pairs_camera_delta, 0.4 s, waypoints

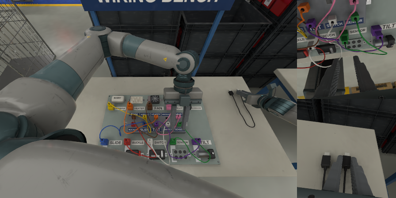R 592 -43 770, 3 -32 95, 100 3 -2, 19. L 122 114 498, 1 89 45, 100 -1 -1, 33. Base. Head 19 57. Camera 644, 0 -54 -84

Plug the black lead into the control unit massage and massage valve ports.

R: position x=-33 y=-96 z=-118 rotation rx=-15.9 ry=-3.5 rz=-5.8 grip=-19 | L: position x=+0 y=+0 z=+0 | base forward=+0 left=+0 turn_left=+0.0
